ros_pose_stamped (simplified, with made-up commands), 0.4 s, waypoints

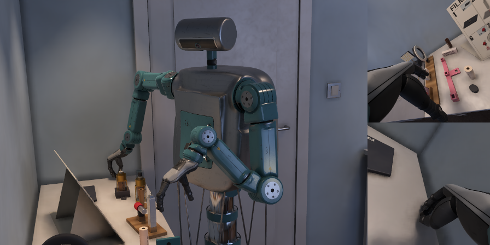R 125 -668 29, 0 0 -100, 44 -90 0, 11, tips 15 29 124, 24 54 126, 6 57 125. L 359 201 206, 0 0 -100, -100 0 0, 96, tips 15 12 123, 21 -106 124, 4 -106 125. Base. Camera 1110 1307 735, -57 -80 -20, -81 59 -3
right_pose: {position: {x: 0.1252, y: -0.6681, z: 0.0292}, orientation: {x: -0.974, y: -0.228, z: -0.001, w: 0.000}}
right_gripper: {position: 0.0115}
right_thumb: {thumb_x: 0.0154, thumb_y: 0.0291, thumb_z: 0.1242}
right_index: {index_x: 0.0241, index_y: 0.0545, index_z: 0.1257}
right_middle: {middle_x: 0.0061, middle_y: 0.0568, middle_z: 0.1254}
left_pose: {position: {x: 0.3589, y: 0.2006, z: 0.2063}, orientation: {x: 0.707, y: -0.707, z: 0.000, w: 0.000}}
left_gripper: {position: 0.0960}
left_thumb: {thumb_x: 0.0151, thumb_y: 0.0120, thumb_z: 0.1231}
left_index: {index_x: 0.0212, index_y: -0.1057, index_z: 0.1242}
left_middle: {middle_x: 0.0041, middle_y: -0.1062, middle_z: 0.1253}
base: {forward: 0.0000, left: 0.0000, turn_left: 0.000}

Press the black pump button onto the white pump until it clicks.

right_pose: {position: {x: 0.1302, y: -0.6535, z: 0.1037}, orientation: {x: -0.931, y: -0.365, z: 0.000, w: 0.000}}
right_gripper: {position: 0.0000}
right_thumb: {thumb_x: 0.0164, thumb_y: 0.0421, thumb_z: 0.1212}
right_index: {index_x: 0.0221, index_y: 0.0471, index_z: 0.1234}
right_middle: {middle_x: 0.0060, middle_y: 0.0498, middle_z: 0.1224}
left_pose: {position: {x: 0.3585, y: 0.2009, z: 0.2063}, orientation: {x: 0.707, y: -0.707, z: 0.000, w: 0.000}}
base: {forward: -0.0001, left: 0.0000, turn_left: 0.000}
